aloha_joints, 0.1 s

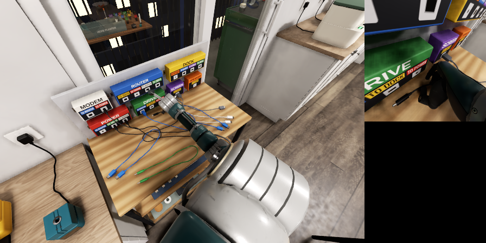R joints 10 30 7 82 0 -65 79, 557 -481 14, 37 11 -92, 24 -97 -2, 12, tips 17 28 106, 17 66 108, 7 43 74, -10 40 66, -21 39 59. Torso joints 757. Base. Head -52 52. Camera 99 -64 672, 38 -48 -79, -78 -62 0
[0.180, 0.517, 0.125, 1.435, 0.007, -1.133, 1.371, 0.12, 0.017, 0.028, 0.106, 0.017, 0.066, 0.108, 0.007, 0.043, 0.074, -0.010, 0.040, 0.066, -0.021, 0.039, 0.059, 0.757, 0.000, 0.000, 0.000, -0.901, 0.900]

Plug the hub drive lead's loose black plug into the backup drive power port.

[0.181, 0.516, 0.124, 1.428, 0.005, -1.128, 1.372, 0.12, 0.017, 0.028, 0.106, 0.017, 0.066, 0.108, 0.007, 0.043, 0.074, -0.010, 0.041, 0.065, -0.021, 0.039, 0.059, 0.757, 0.000, 0.000, 0.000, -0.900, 0.900]
